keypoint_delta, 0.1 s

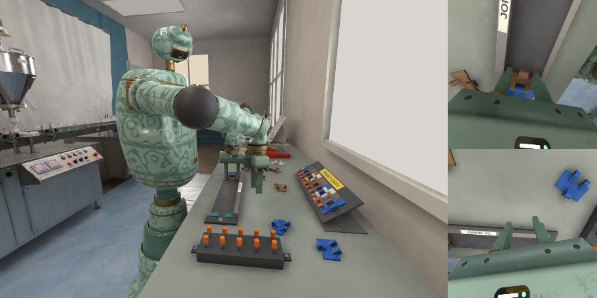R 108 285 679, 0 100 0, 16 0 -99, 42. L 34 338 931, 1 100 1, -99 0 14, 42. Base. Camera 365, 0 21 98, 100 2 0

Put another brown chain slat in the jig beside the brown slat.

R500500501 L510490511496500502504500499 B500500500
